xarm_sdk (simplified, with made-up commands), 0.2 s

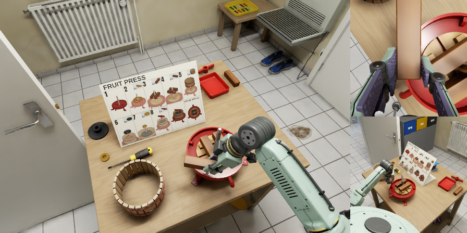R 683 355 166, 31 20 -93, 54 -84 0, 31. Base. Camera 532 647 857, 45 -41 -80, -71 -70 -4
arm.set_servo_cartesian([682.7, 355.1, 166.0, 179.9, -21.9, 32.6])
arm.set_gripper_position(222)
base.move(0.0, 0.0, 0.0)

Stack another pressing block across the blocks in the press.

arm.set_servo_cartesian([669.4, 300.6, 182.7, 179.6, -21.2, 49.1])
arm.set_gripper_position(153)
base.move(0.1, -0.2, 0.0)
